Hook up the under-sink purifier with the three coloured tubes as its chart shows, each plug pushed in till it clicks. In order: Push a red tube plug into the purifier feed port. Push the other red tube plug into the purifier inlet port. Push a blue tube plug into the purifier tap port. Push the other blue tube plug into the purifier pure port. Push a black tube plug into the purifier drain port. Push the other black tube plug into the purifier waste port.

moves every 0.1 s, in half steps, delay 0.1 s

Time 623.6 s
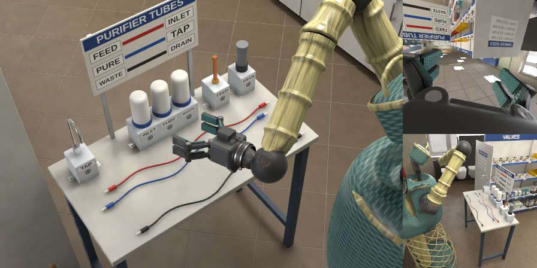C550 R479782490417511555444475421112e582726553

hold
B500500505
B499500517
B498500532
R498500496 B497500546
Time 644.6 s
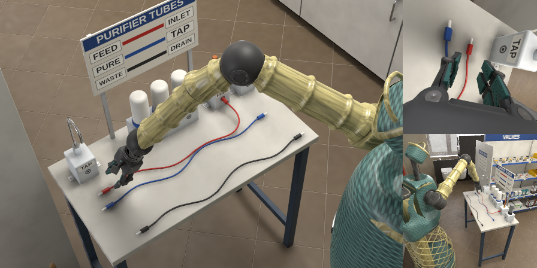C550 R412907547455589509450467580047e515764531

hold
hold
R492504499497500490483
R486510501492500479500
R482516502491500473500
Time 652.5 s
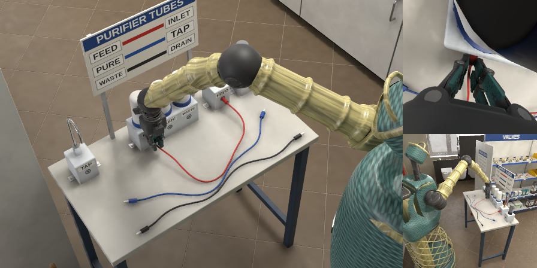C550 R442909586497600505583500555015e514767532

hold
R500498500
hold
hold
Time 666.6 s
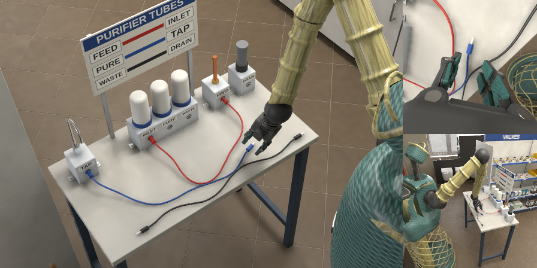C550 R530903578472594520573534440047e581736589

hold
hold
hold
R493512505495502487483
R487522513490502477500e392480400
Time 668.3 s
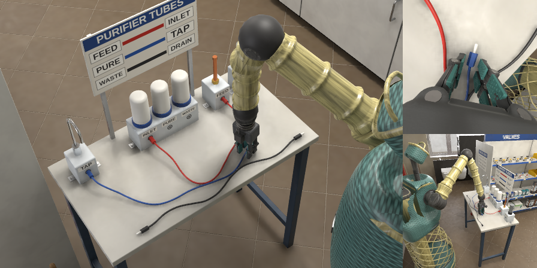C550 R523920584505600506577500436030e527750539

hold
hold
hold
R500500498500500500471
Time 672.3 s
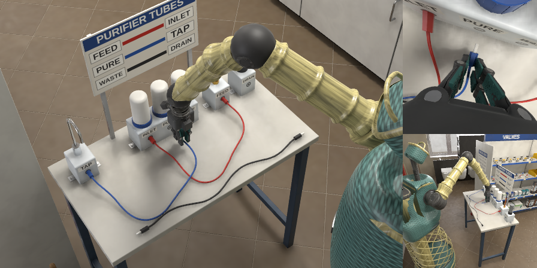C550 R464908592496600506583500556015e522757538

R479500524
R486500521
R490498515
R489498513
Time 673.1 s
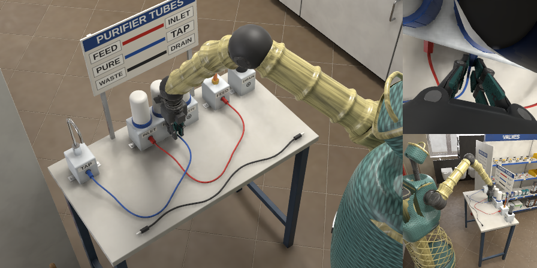C550 R459908598497600504582500557015e521761543

hold
hold
R495500506
R500500500
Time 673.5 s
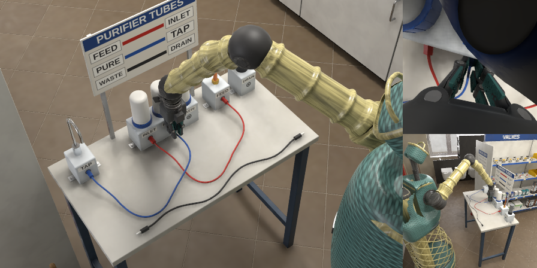C550 R459908599497600504582500557015e520761544

R502500500
R502500500
hold
hold
R500500500500500500531
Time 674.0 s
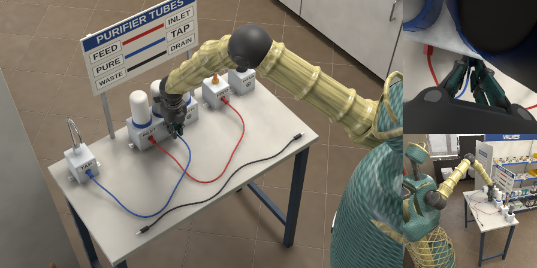C550 R459908599496600505582500557015e521761543

hold
hold
hold
hold
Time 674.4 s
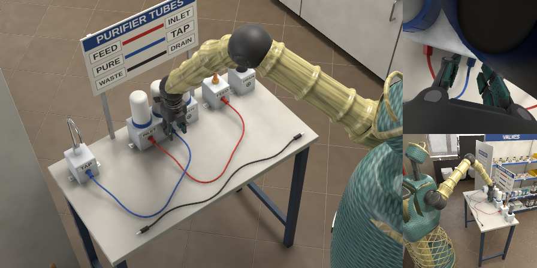C550 R459909599496600505582500557046e521761544

hold
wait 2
R507476489
R518456480500502500500
R541450478504512504500
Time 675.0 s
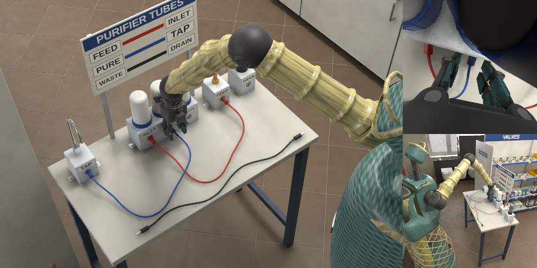C550 R460905598496600505582500557046e523756541

R562462482505522509500
R571476491505528513500
R575490498504530515500
R574496500504532515500
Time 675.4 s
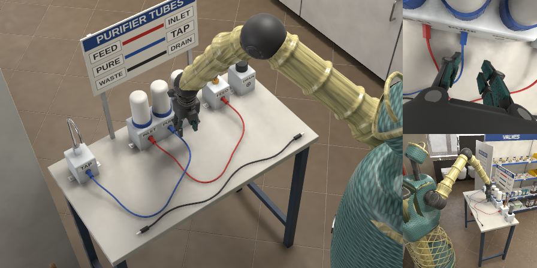C550 R473898595489599510591506542046e532744539

R574496500502532514500
R574496500502532514500
R576496500502530514500
R579496498501530514500
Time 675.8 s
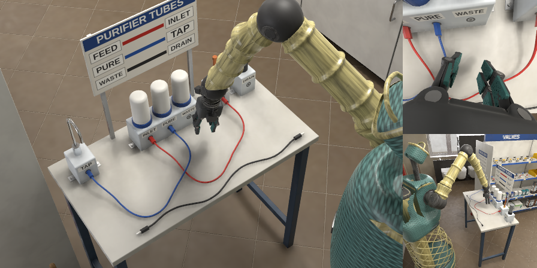C550 R490898595481597516597516519046e543735547

R579498498499532512500
R579500498497534512500
R579500498493534509500
R581502499491532507500
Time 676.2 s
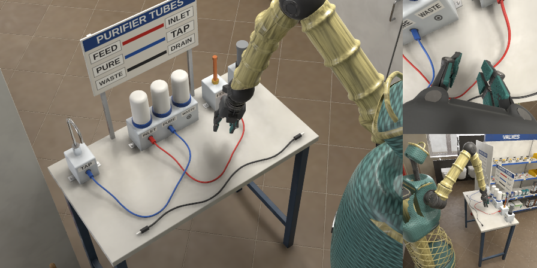C550 R508897595475595520596526494046e559730561

R583504499491532505500
R583504499490532503500
R581504499490534501500
R581506497488534499500
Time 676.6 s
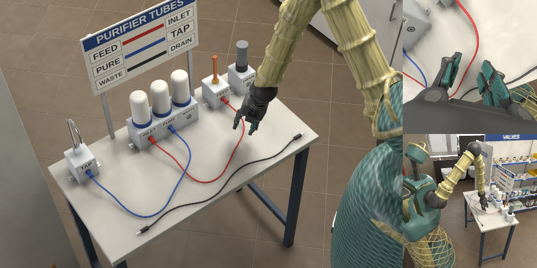C550 R524898595476595519591529471046e571728571

R579508498486532497500
R577508498487532495500
R577508498487532493500
R577508498487532491500
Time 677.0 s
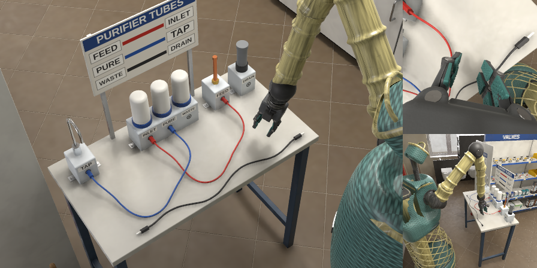C550 R544900595483597514580522444046e582727577

R577508498489532491500
R570508499491530491500
R566508499491528491500
R552506500493522491500
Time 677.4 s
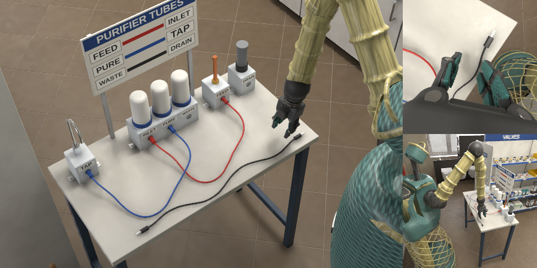C550 R560902595491599509565512425046e582726577

R536504500495516493500
R518502500
R508500499500502498500
R502500498500502498500
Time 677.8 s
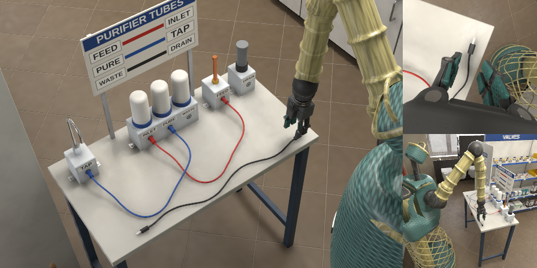C550 R567903595495600506557508418046e581726576

R500500500
hold
hold
hold
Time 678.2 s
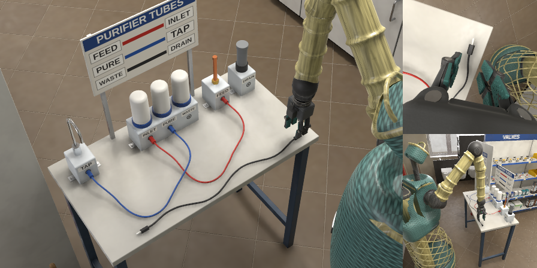C550 R567903595496600506557507418046e579726575

R498522504499498494483
R493544507497498490500
R491556509495500489500
R497556510497502492500
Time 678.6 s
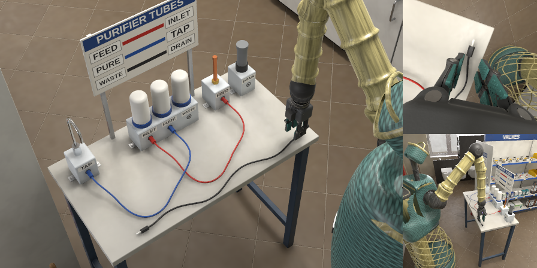C550 R566909596501600504558503418029e567734576

R502548504499500494500
R502536500
R500520498
R500508500
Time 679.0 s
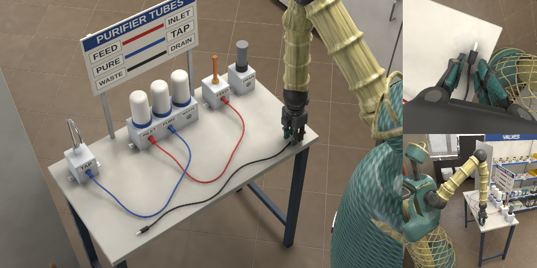C550 R566919597505600503557499418029e563742582

hold
hold
hold
hold
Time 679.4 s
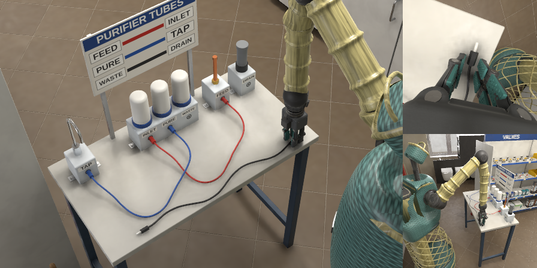C550 R566920597505600503558500418029e563743583

hold
R500498498500500500471
hold
R500500500
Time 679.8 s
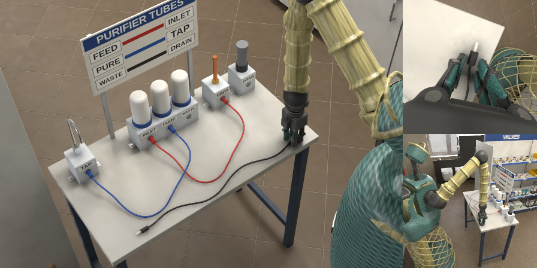C550 R566920597505600503558500418024e563742583

hold
hold
hold
R500492500502498502500
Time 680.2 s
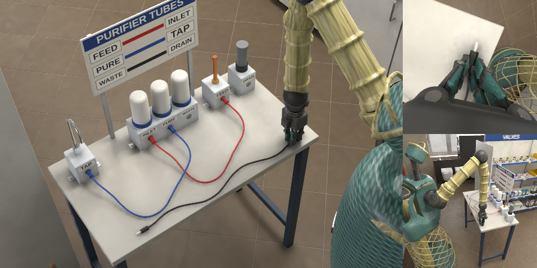C550 R566919597505600503558500418015e563742583

R500474500504492502500
R500462502506482503500
R496464504510474503500
R491472511512470503500
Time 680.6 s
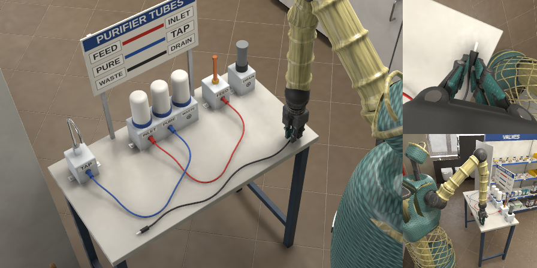C550 R566914598502600507565504424015e570736580

R488482523512468505500
R483488530512466505500
R480490534512466505500
R476488538513468505500
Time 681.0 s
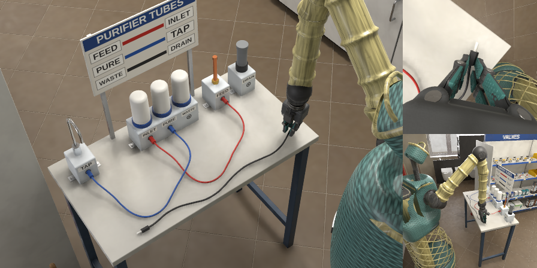C550 R564910602497599515580512441015e576734583

R476490540513468505500
R475494542512468503500
R475494542510468501500
R475494542510466499500
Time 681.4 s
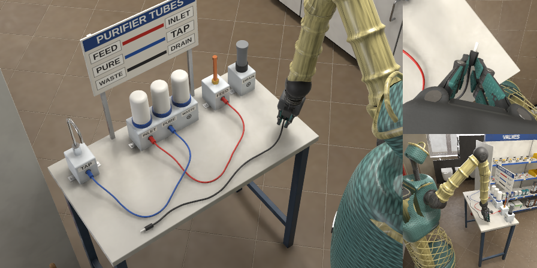C550 R558908612488597523593519467015e583734587

R475494542508466499500
R477496542504466496500
R477498542503466492500
R476500540501466490500
